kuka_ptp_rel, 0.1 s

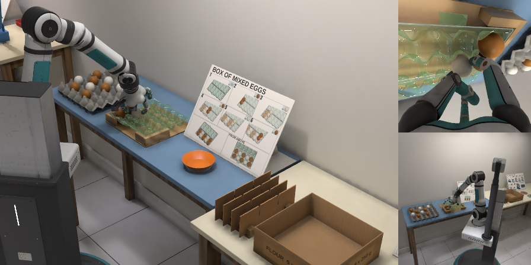R joints 39 6 128 43 28 -77, 492 -242 64, 50 2 -87, 87 3 50, 104, tips 0 28 100, 27 -9 151, 45 61 146, -45 61 146, -25 -8 151. Torso joints 506. Base. Camera -1527 -776 1137, 86 12 -50, 14 -99 0

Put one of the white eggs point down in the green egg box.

PTP_REL {A1 -0.11, A2 0.21, A3 -0.09, A4 0.13, A5 -0.14, A6 -0.06}
GRIP(103.4)
